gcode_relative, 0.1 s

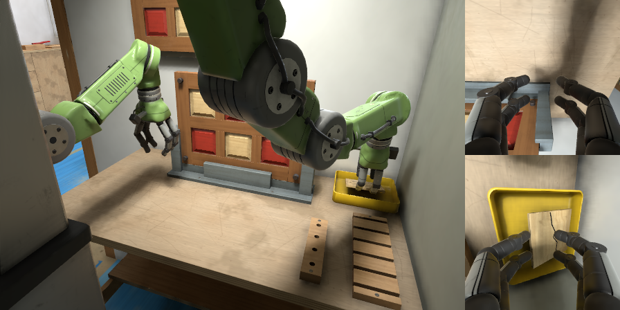R 613 -439 56, 35 0 -94, 94 1 35, 36, tips 19 -26 146, 18 26 146, -18 26 146, -18 -26 146. L 456 142 136, 12 0 -99, 1 100 1, 40, tips 18 28 147, 18 -28 147, -18 -28 147, -18 28 147. Base. Camera -221 -331 470, 86 31 -41, 34 -94 1

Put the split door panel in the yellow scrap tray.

T1 G91 G1 X-2.5 Y0.3 Z0.2 A0.0 B0.0 C0.0 S35.8
T2 G91 G1 X0.0 Y0.0 Z0.0 A0.0 B0.0 C0.0 S39.7
